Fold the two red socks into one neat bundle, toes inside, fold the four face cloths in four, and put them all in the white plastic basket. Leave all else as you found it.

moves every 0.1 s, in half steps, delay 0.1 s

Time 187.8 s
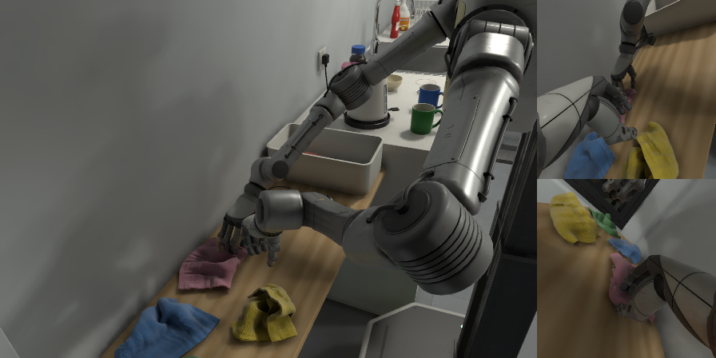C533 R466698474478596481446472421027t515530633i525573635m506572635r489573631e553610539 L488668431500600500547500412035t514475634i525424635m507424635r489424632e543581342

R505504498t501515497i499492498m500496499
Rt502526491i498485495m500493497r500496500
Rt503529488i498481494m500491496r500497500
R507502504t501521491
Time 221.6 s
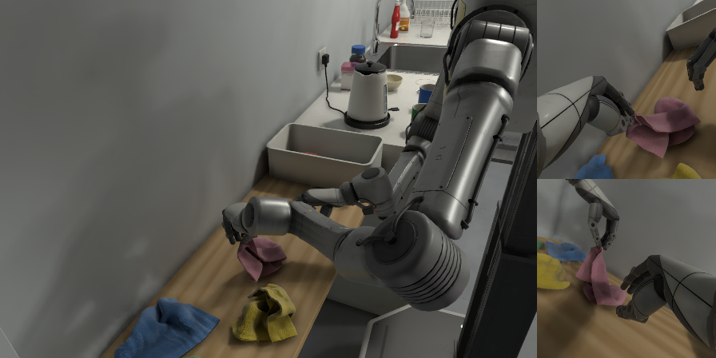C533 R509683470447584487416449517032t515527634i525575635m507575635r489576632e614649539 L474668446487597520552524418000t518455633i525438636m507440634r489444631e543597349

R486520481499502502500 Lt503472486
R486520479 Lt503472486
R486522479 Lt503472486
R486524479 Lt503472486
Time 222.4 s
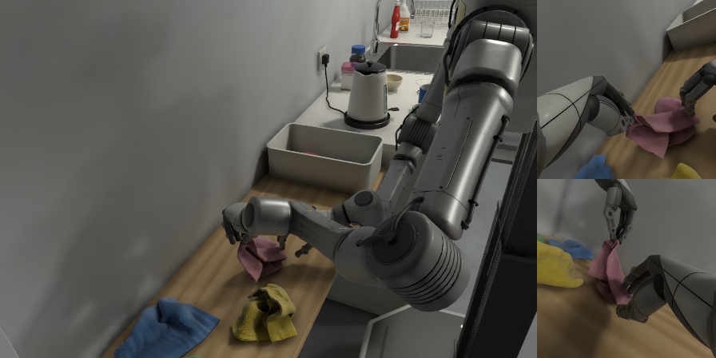C533 R502694461446583487416448518032t515527634i525575635m507575635r489576632e602646531 L474668446487597520552524418000t518455633i525438636m507440634r489444631e543597349

R482520495e454482497 Lt503472486
R479514500e458484497 Lt503472486
R477504504e464484499 Lt503472486
R481500506t500499500e470486500 Lt503472486
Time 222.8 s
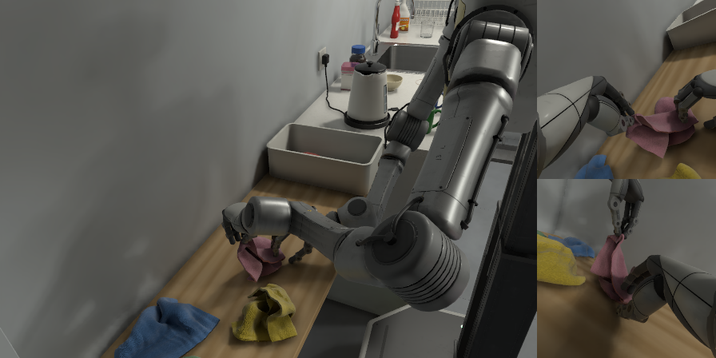C533 R498697461446583487416448518031t515528634i525575635m507575635r489576632e594642531 L474668446487597520552524418000t518455633i525438636m507440634r489444631e543597349

R485500506e477488501 Lt503472486
Re484494500 Lt503472486
Rt500498500 Lt503472486
Lt503472486
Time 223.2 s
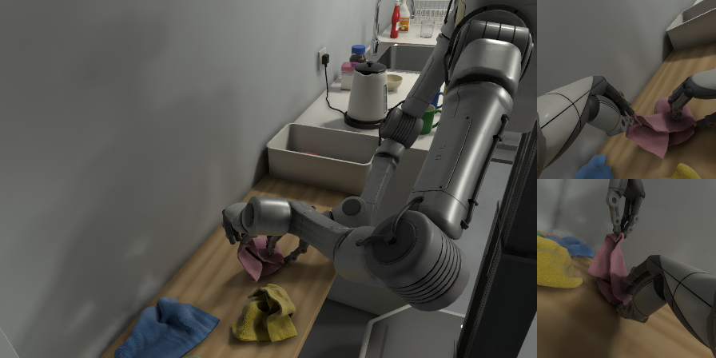C533 R496697461446583487416449518031t515528634i525575635m507575635r489576631e591641532 L474668446487597520552524418000t518455633i525438636m507440634r489444631e543597349

Rt499497500 Lt503472486
Lt503472486
Rt500499501i500498500m500498500r500498500 Lt503472486
Rt500502500r500495500 Lt503472486
Rt501510498i499494499m500497499r500494500e488494500 Lt503472486
R502500501t501518495i499490497m500494498r500494500 Lt503472486
Rt501514497i499492498 Lt503472486
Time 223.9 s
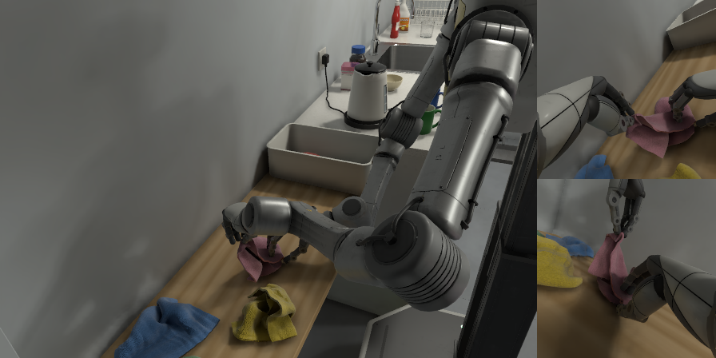C533 R495697461446583487416448518022t516533633i525571635m507573635r489570632e590640533 L474668446487597520552524418000t518455633i525438636m507440634r489444631e543597349

Rt499500500i500499500m500499500 Lt503472486
Rt498495502i500502501m500500501r500498500 Lt503472486
Rt498496502i500501501m500500501r500497500 Lt503472486
Rt499501500i500499500m500498500e487494502 Lt503472486
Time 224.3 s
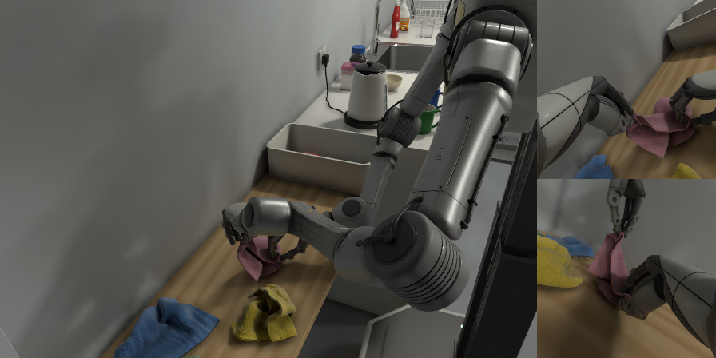C533 R495697461446583487416449518014t517538632i524567634m507570635r489567632e590640532 L474668446487597520552524418000t518455633i525438636m507440634r489444631e543597349

R504500502t500507498i500495499m500496499r500498500 Lt503472486
Rt500507498r500498500e485492503 Lt503472486
Rt500504499i500497500 Lt503472486
R502498501t499501500m500499500r500498500 Lt503472486
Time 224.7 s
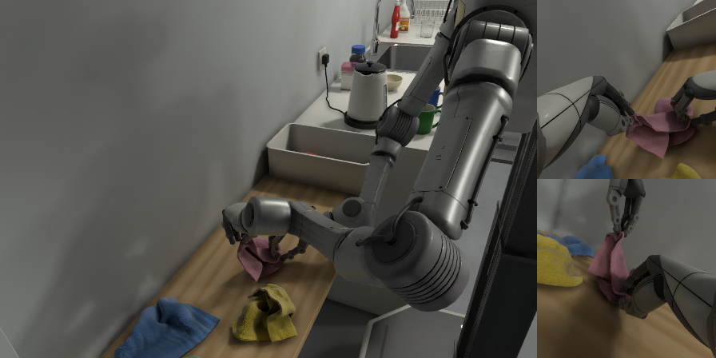C533 R496698462446583487416448518006t518543631i524563634m507566634r489564632e587639534 L474668446487597520552524418000t518455633i525438636m507440634r489444631e543597349

Rt499500500 Lt503472486
Rt499504499i500497499m500498500r500498500 Lt503472486
Rt500505499m500497500 Lt503472486
R502500501t500507498i499496499 Lt503472486
Rt500507498i499496499m500497499r500499500 Lt503472486
R504500502t500507498i499495499m500497499r500498500 Lt503472486
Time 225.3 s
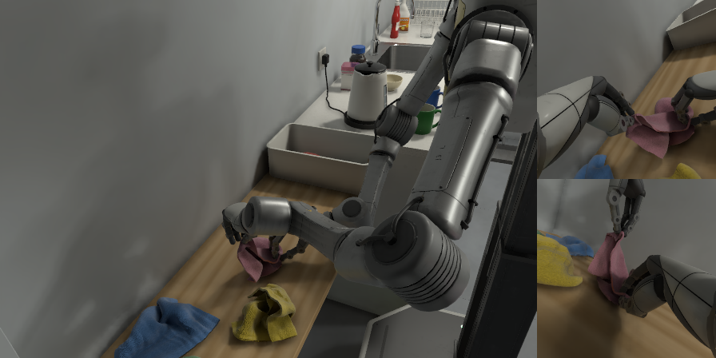C533 R496698461446583487416449518004t518543632i524562634m507565635r489562632e587639533 L474668446487597520552524418000t518455633i525438636m507440634r489444631e543597349

R504500502t500507498m500496499 Lt503472486
Rt500508497i499494498 Lt503472486
Rt500508497r500498499 Lt503472486
Rt500509497 Lt503472486
Rt500509497 Lt503472486
Rt500509497 Lt503472486
Rt500509497m499496499 Lt503472486
Rt500509497 Lt503472486
Rt500509497i500494498 Lt503472486
Rt500509497 Lt503472486
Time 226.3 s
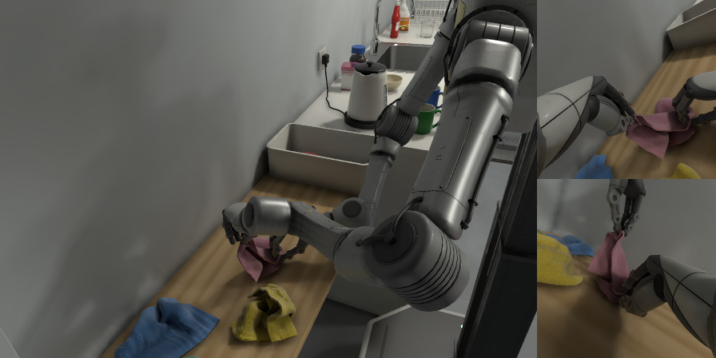C533 R496698462446583487416449518003t518544632i525562634m506564635r489560631e587639533 L474668446487597520552524418000t518455633i525438636m507440634r489444631e543597349

Rt500509497 Lt503472486
Rt500509497m500496498r500498500 Lt503472486
R504494502t500509497 L504496502t503472486
R504486505501498498500t500509497e489494512 L505492503t503472486
R505476507502496496500t500509497i499493498e485490524 L505488503500502500500t503472486
R504466509502496496500t500509497e488492530 L506484506t503472486
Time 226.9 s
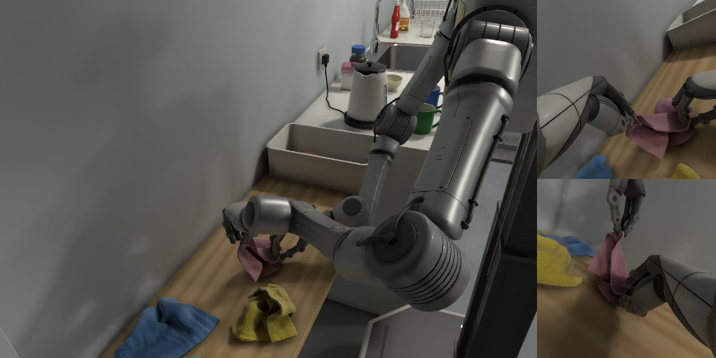C533 R496696462447584487415450517003t518544632i525562634m506563635r489559631e586638536 L474667446487597520552524418000t518455633i525438636m507440634r489444631e542596349

R505458512501494494500t500509497e492494535 L506482506498502499500t503472486
R508452514502492492500t500510497m500495499e492494539 L508480507498502499500t503472486
R508450518504492493500t500510497e491490541 L508476507500504500500t503472486
R508452518506492494500t500510497e490488540 L510478508500504500500t503472486
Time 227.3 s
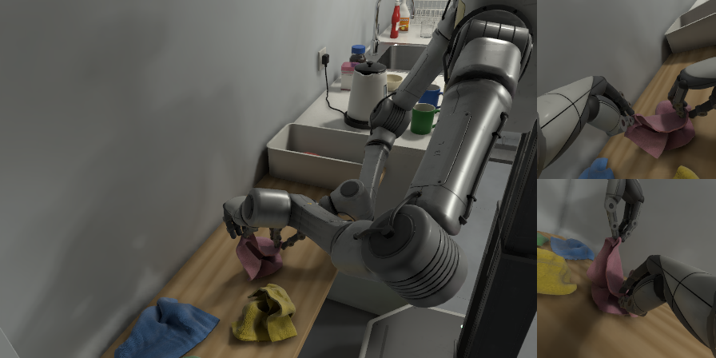C533 R497687465452587486412454512003t517543633i525561635m506563635r489558631e585637545 L475663448488597520550523417000t518455633i525438636m507440634r489444631e541593348

R507452520506492494500t501511496i499493498m500495498r500499500 L509476509498504499500t503472486
R509454521504490493500t501511496 L509476509498506499500t503472486
R509456525504490493500t501511496i499492498r500499500 L509476509498506499500t503472486
R510456528504488493500t501511496m500495498r500499500 L510476510498506499500t503472486
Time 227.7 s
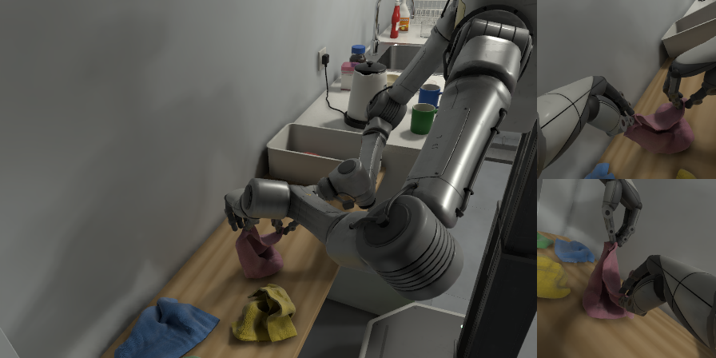C533 R499678469458590486409458504002t517543633i525561635m506563635r489557631e583634554 L476659449489598519547522415000t518455633i525438636m507440634r489444631e538588348

R510456528504488493500t501512496e478472548 L510476510498506499500t503472486
R510456528506488494500t501512496m500494498r500499500 L510476510500506500500t503472486
R510458531507488492500t501512496 L509476512500506500500t503472486
R510460531507488492500t501513496i499492497 L509476512498508499500t503472486
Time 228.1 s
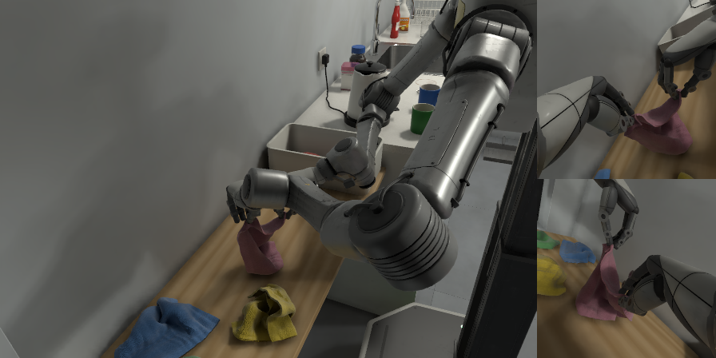C533 R501669475464592485407463495002t517543633i525560635m507562636r489556631e580628564 L478654451491598519544521413000t518455633i525438636m507440634r489444631e536584347

R511458534506488494500t501513495r500499500 L512476511498508499500t503472486
R511458534504488493500t501513495e480460548 L511474513500508500500t503472486
R511460534504488493500t501513495e478456549 L513474514500508500500t503472486
R511460534507488492500t501515495i498491497m500493498 L513474514498506499500t503472486
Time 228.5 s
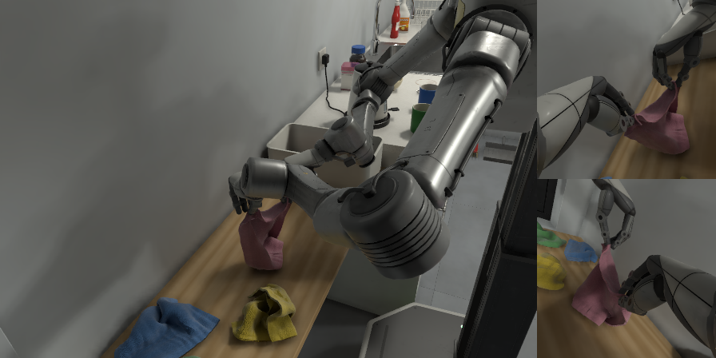C533 R503662481469594486406467486002t517543634i525560635m507562636r489556631e578623572 L479650453492598519539521410000t518455633i525438636m507440634r489444631e534580348

R511460534506488494500t501513495i498492497m500494497 L513476514498506499500t503472486
R511460534506488494500t501515495i498491497 L511476513498508499500t503472486
R511460534506490494500t501514495i499492497m499494497r500499500 L515476515500508500500t503472486
R511460534505490496500t501514495 L515474515500506500500t503472486
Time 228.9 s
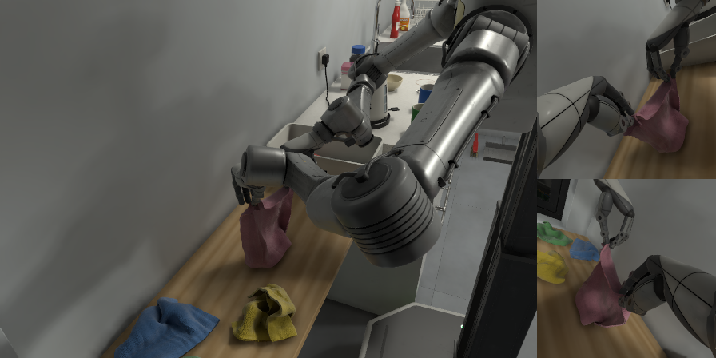C533 R505653489475596488407473476002t517543634i524560635m507562635r489555631e574612584 L482645456493598518534520408000t518455633i525438636m507440634r489444631e530575348

R512460532505490496500t501514495e490450540 L515474515498506499500t503472486
R511460534505492496500t501514495e490448540 L514474517498506499500t503472486
R510460535505492496500t501515494i499491496e492448539 L514476519500506500500t503472486
R510462535505492496500t501514495i499492497e497450539 L516476520500506500500t503472486
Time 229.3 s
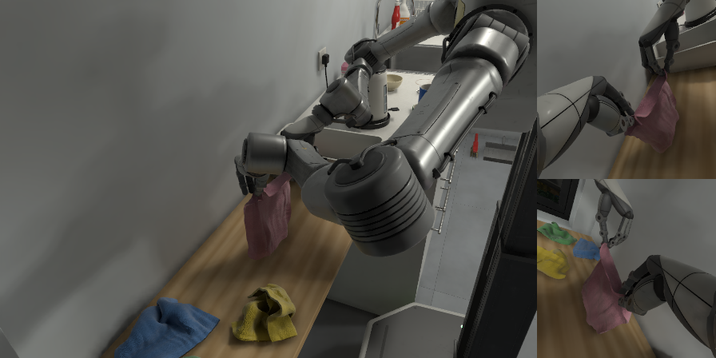C533 R507645496479597489408476469002t517543634i525560635m506562636r489555631e573602592 L484640459494598518530519407000t518455633i525438636m507440634r489444631e528572349

R511462534505492496500t501514495e498448540 L518474521500508500500t503472486
R513462535504492497500t501514495e500448537 L518474521498506499500t503472486
R513462535504492497500t501513495e503448536 L518474521498506499500t503472486
R512462536504492497500t501515494i498491497m500493497 L517472523500506500500t503472486
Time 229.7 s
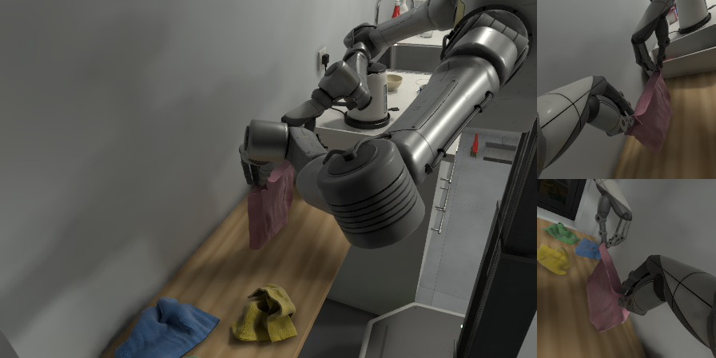C533 R509638502481598490409479464002t517543634i525560635m506563636r489555631e573594598 L487635463495598518527518405000t518454633i525438636m507440634r489444631e526570350

R510464535504492497500t501515494 L518474521499506502500t503472486
R509468533504494497500t502518493i498489496m500492497 L516478520497506501500t503472486
R510472528502496496500t502522491i498487495m499491496 L514482517t503472486
R508480523502496496500t503525489i498485494m499489495 L509484512500502500500t503472486
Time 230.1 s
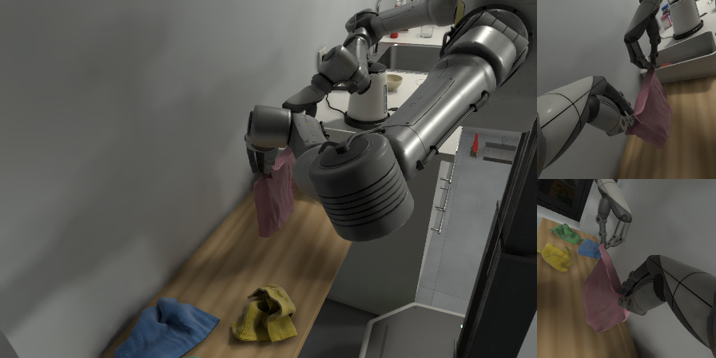C533 R511631509483598491411481459002t517543634i524560635m507563636r489555631e576583606 L490630468496598517522518404000t518454633i525437636m507440634r489444631e523569353

R506486515t503528487i498483493m499488495 L508490507500502500500t503472486r500501500
R504494509t504531485i497482492m499487494 Lt503472486
Rt504531485i496482492 L503498499t503472486
Rt504531485 Lt503472486
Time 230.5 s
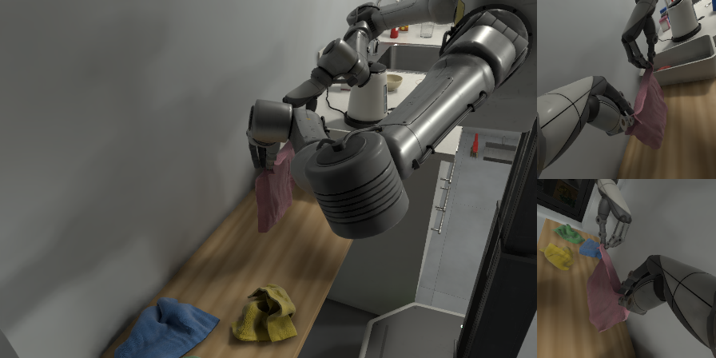C533 R512629510484598492411482457002t518544634i525560635m506563637r489555631e576580608 L491629469497598518521518404000t518454633i525437636m507440634r489445631e523569353

Rt504531485i497481492m500486494r500499500 Lt503472486
Rt504530484 Lt503472486
Rt504531484 Lt503472486i497522491
Rt504531484m499485493 Lt503472486
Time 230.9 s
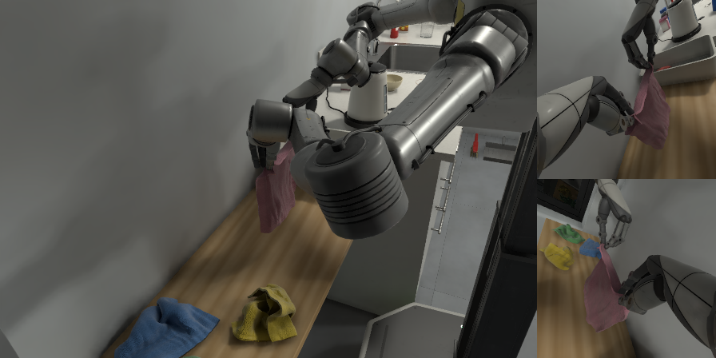C533 R512629510484598492411482457001t518544634i526559635m507564637r489554631e576580608 L491629469497598518521518404000t518454633i526438636m507440634r489445631e523569353

Rt504531484 Lt503472486m499509496
Rt504531484 Lt503473486m499511496
Rt504531484 Lt503473486r500501500
Rt503527487i496483493m498486494 Lt502480489i492514494
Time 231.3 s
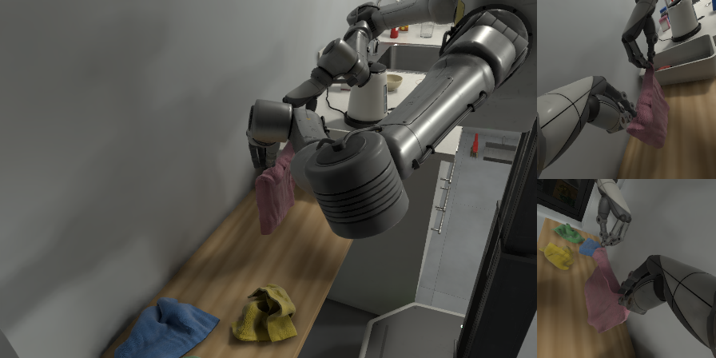C533 R512629511485598492411483458001t518544634i526559636m508564637r489554631e576580608 L491629469496598517521518404000t520446630i529445634m506447632r489445631e523569353

Rt502522491i497486495m498488495 Lt502480489r500501500
Rt501514495i497491496m499490496 Lt502480489i493516493
Rt501515495r500499500 Lt502480489i495520491r500499500
Rt501515494i498490496 Lt502480489
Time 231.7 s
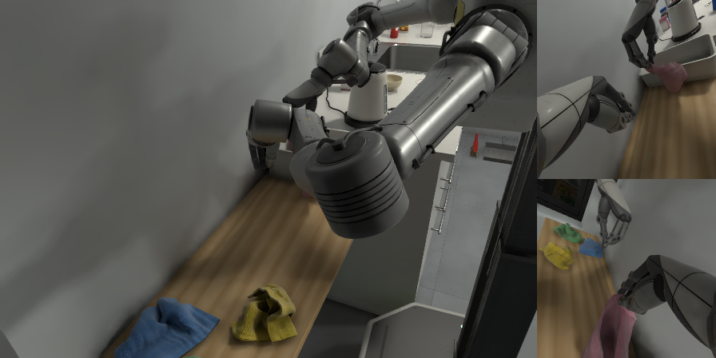C533 R511629511485598492411483458002t517543634i525560636m507562637r489554631e576580608 L491629469496598517521518404000t520445630i529443635m506447632r489446631e523569353

Rt501515494 Lt501481489i492517492m500503498
Rt501515494 Lt500487494i492511495m500502500
Rt501515494 Lt501496498i495508497m500499501
Rt501516494 Lt499504501i499508498m500496502
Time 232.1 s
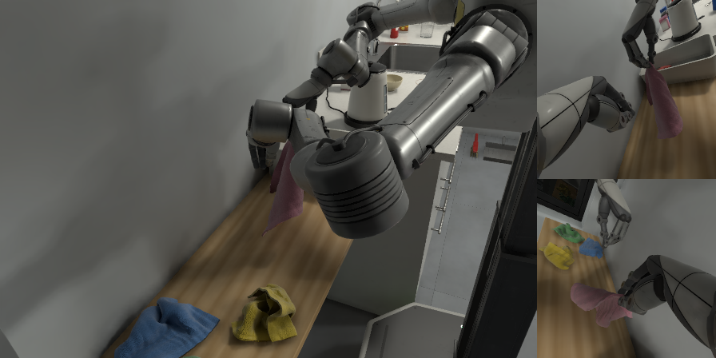C533 R511629511485598492411483458002t517543634i526559636m507562637r489553631e576580608 L491629469496598517521518404000t520444630i527440636m506448633r489445631e523569353

Rt501516494 Lt498510502i499504499m500495502
Rt501516494 Lt498510502i498503500
Rt501516494 Li499502500
Rt501516494
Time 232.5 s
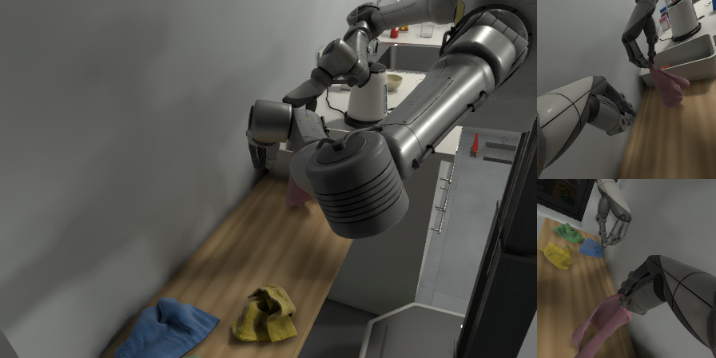C533 R511629511485598492411483458002t517543634i526559636m507562637r489553631e576580608 L491629469496598517521518404000t518453631i526442637m506443634r489445631e523569353

Rt501516494 Lt500501500i500502499
Rt501516494 Lt503487495i498508497m500504499
Rt501516494 Lt505476488i497515493m500507496
Rt501516494 Lt499508502i500500501m500501501
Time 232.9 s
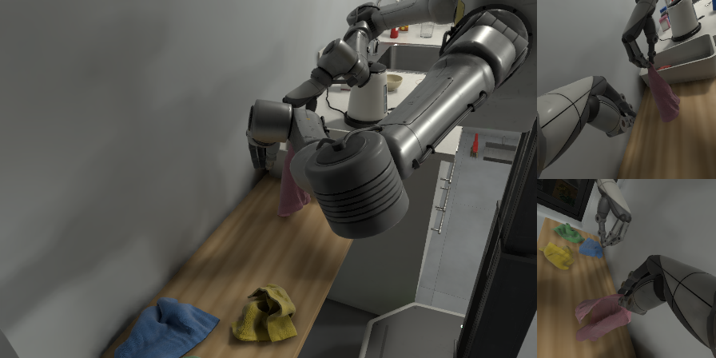C533 R511629511485598492411483458002t517543634i526559636m507562637r489553631e576580608 L491629469496598517521518404000t519450630i527444636m506445634r489445631e523569353

Rt501516494 Lt498509503i499499501m500500502
Rt501516494 Lt498510503
Rt501516494 Li499500500
Rt501516494 Lt500501501i499501500
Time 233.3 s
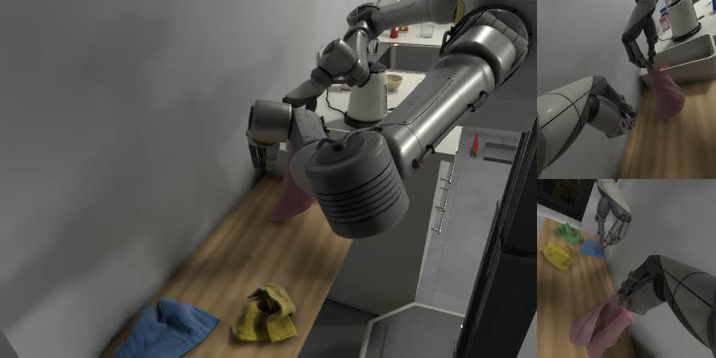C533 R511629511485598492411483458002t517543634i526559636m507562637r489553631e576580608 L491629469496598517521518404000t517459633i526443637m506445636r489445631e523569353

Rt501516494
Rt501516494 Li499501500
Rt501516494 Lt500498500
Rt501516494
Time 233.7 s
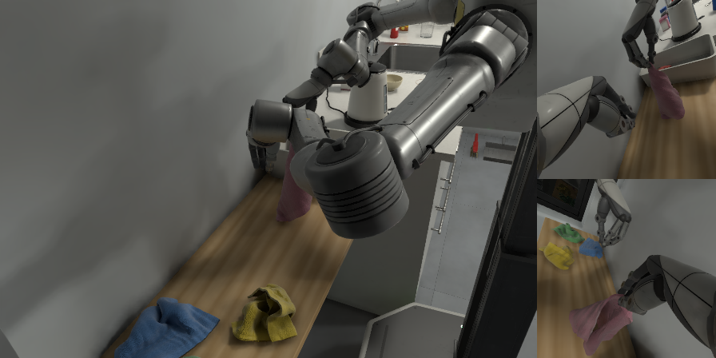C533 R511629511485598492411483458002t517543634i526559636m507562637r489553631e576580608 L491629469496598517521518404000t517459634i525445636m506445636r489445631e523569353

Rt501516494 Lt500497501i500501500
Rt501516494 Lt500497501
Rt501516494 Lt501497500
Rt501516494 Lt501492497i498505498m500502498
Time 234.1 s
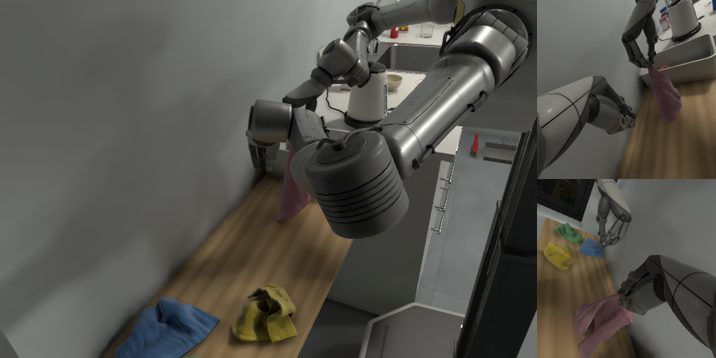C533 R511629511485598492411483458002t517543634i526559636m507562637r489553631e576580608 L491629469496598517521518404000t517457635i525445636m506445636r489445631e523569353

Rt501516494 Lt501490496i498506497m500503498
Rt501516494 Lt501493497i499504498m500502499
Rt501516494 Lt500496499i500501499m500501500
Rt501516494 Lt501496499i500500499m500500501
